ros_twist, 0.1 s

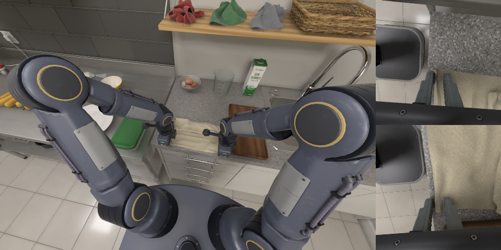R 357 -85 13, -1 0 -100, 100 0 -1, 18. L 360 179 13, 1 0 -100, 100 1 1, 16. Base. Head 11 54. Camera 44 15 635, 58 12 -81, 20 -98 0

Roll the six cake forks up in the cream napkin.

right_twist: {linear: {x: 0.007, y: -0.003, z: 0.000}, angular: {x: 0.00, y: 0.00, z: 0.00}}
right_gripper: {position: 0.015}
left_twist: {linear: {x: 0.009, y: 0.000, z: 0.000}, angular: {x: -0.01, y: 0.03, z: 0.00}}
left_gripper: {position: 0.015}
cmd_vel: {linear: {x: 0.000, y: 0.000}, angular: {z: 0.00}}
head: {pan: 0.00, tilt: 0.00}
